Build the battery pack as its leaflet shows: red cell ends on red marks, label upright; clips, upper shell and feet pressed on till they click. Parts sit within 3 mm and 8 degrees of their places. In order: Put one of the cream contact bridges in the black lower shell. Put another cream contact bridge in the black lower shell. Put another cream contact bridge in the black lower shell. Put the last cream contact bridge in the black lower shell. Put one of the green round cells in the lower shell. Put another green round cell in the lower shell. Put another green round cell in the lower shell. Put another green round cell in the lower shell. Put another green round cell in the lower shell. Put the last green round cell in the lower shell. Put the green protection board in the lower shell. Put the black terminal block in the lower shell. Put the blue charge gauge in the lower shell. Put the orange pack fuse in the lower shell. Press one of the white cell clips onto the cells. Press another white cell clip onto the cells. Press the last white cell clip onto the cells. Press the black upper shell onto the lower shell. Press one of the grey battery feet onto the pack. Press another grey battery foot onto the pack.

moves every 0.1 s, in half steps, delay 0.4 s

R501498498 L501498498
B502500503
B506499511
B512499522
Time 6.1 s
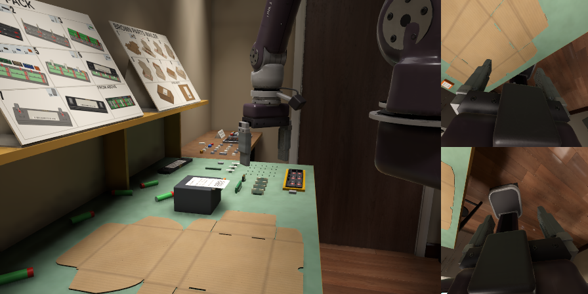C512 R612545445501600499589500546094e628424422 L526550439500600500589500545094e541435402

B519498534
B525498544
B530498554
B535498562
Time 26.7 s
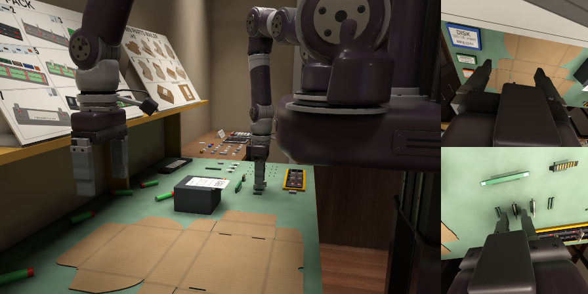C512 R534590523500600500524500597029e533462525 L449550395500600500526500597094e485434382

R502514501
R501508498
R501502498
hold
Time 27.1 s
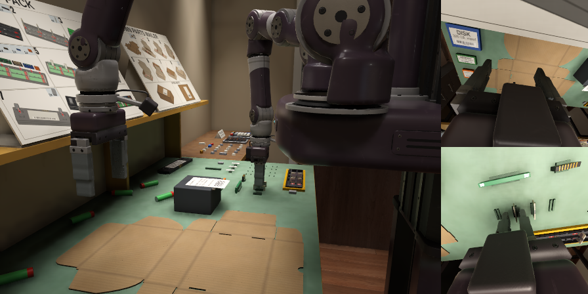C512 R534592523500600500523500597023e533464526 L448550395500600500526500597094e484434382

R501498498502500501477
hold
hold
hold
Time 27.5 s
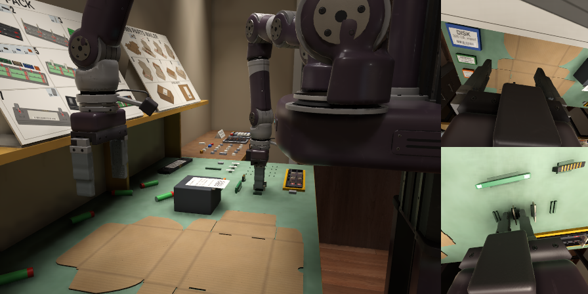C512 R534594523500600500523500597023e533467526 L448550395500600500526500597094e484434382

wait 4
R501494498
R501476498
R508458498
R538456500
R572466503
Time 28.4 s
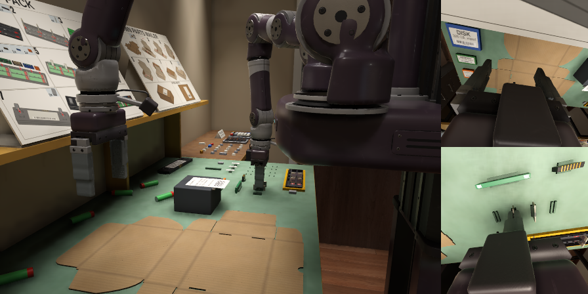C512 R534594523500600500523500597001e533467526 L448550395500600500526500597094e484434382

R595482504
R602496504
R598504503
R586508503
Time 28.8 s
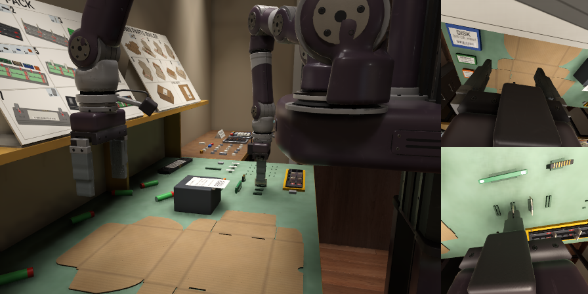C512 R537587523500600500523500597001e536460526 L448550395500600500526500597094e484434382

R561514501
R538516500
R517512499
hold
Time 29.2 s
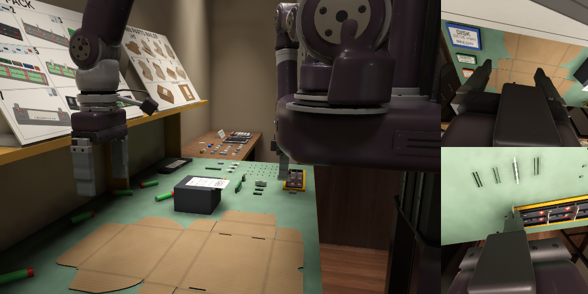C512 R556586525499600500523500597001e557459529 L449550395500600500526500597094e484434382

hold
hold
hold
R498500499
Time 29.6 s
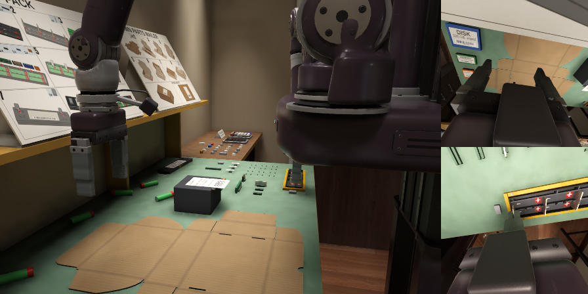C512 R565589525499600500523500597001e566462530 L448550395500600500526500597094e484434382

R497500498
R497502498
R499504497
R499506497
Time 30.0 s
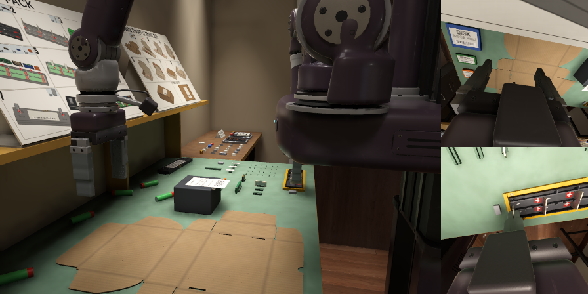C512 R565589525499600500523500597001e566462531 L448550395500600500526500597094e484434382

R502504497
R506502499
R507500500
R504502500
